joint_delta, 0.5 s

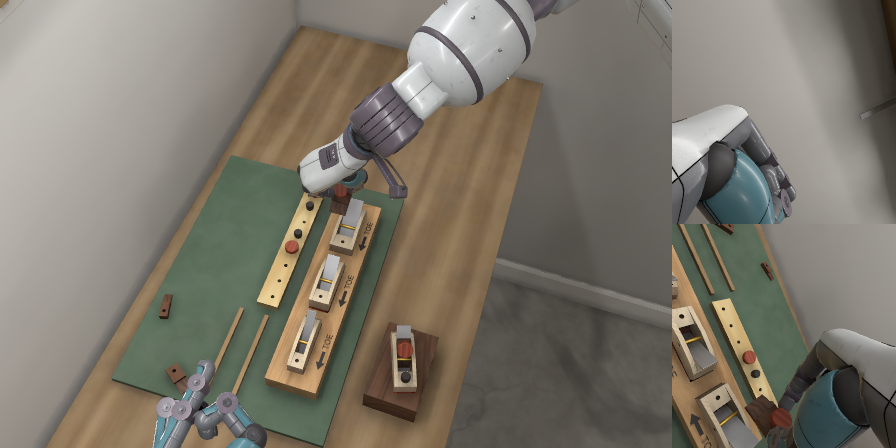R joints 119 54 -119 117 57 -65 39, 649 -268 171, -4 -44 -90, 88 41 -24, 9, tips 22 38 153, 23 78 154, 9 56 79. L joints 17 39 7 132 63 -29 86, 605 219 431, 34 -92 17, -94 -35 0, 0, tips 29 -54 100, 26 -59 154, 8 -54 93. Torso joints 533. Base. Camera 369 444 1130, 22 -54 -81, -92 -38 1

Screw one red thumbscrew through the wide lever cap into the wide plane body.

R492425443491445394473491t501513497i502486496m500500500 L498500498499500501499500t500499500i500501500m500500500 T501 B500500500
